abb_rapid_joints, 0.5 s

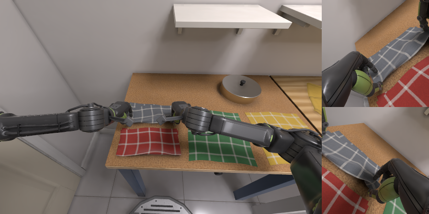R joints 58 34 -75 122 -158 81 -106, 463 -43 827, 15 11 -98, 97 16 17, 14, tips 15 26 125, 15 66 125, 6 44 72, -10 40 64, -22 40 57. L joints 78 58 -98 129 27 -60 82, 454 157 828, 16 -11 -98, -97 15 -18, 14, tips 15 -26 124, 15 -67 125, 6 -44 71, -10 -40 64, -22 -39 56. Torso joints 342. Base. Head 2 48. Camera 101 3 1309, 67 2 -74, 3 -100 0
T_ROB_R: MoveAbsJ [57.7,34.0,-75.0,121.8,-158.1,81.1,-106.3], vmax, fine, tool0;
T_ROB_R: g_MoveTo 13.8;
T_ROB_R: Set_thumb [14.7,26.4,124.5];
T_ROB_R: Set_index [15.3,66.4,125.3];
T_ROB_R: Set_middle [6.2,44.0,72.5];
T_ROB_R: Set_ring [-9.6,40.1,63.8];
T_ROB_R: Set_little [-21.7,39.8,56.9];
T_ROB_L: MoveAbsJ [77.5,58.0,-98.0,128.9,26.6,-60.1,81.9], vmax, fine, tool0;
T_ROB_L: g_MoveTo 14.3;
T_ROB_L: Set_thumb [14.8,-26.5,124.3];
T_ROB_L: Set_index [15.0,-67.5,125.5];
T_ROB_L: Set_middle [6.2,-44.0,71.1];
T_ROB_L: Set_ring [-10.0,-40.2,64.1];
T_ROB_L: Set_little [-21.9,-39.4,56.1];
Set_torso [342.0];
Set_base [0.0,0.0,0.0];
Set_head [2.0,48.0];

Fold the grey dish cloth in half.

T_ROB_R: MoveAbsJ [58.0,34.0,-74.8,122.1,-157.6,81.4,-106.4], vmax, fine, tool0;
T_ROB_R: g_MoveTo 16.9;
T_ROB_R: Set_thumb [14.7,24.6,124.9];
T_ROB_R: Set_index [14.6,70.1,125.0];
T_ROB_R: Set_middle [5.8,43.7,73.1];
T_ROB_R: Set_ring [-9.7,40.2,65.0];
T_ROB_R: Set_little [-21.4,39.7,58.5];
T_ROB_L: MoveAbsJ [77.8,58.1,-97.8,129.1,27.1,-60.3,81.7], vmax, fine, tool0;
T_ROB_L: g_MoveTo 17.0;
T_ROB_L: Set_thumb [14.6,-24.3,124.6];
T_ROB_L: Set_index [14.4,-69.0,125.7];
T_ROB_L: Set_middle [6.2,-44.0,74.2];
T_ROB_L: Set_ring [-10.0,-40.2,66.1];
T_ROB_L: Set_little [-21.8,-39.7,58.9];
Set_base [-0.2,0.1,0.0];
Set_head [1.9,47.9];
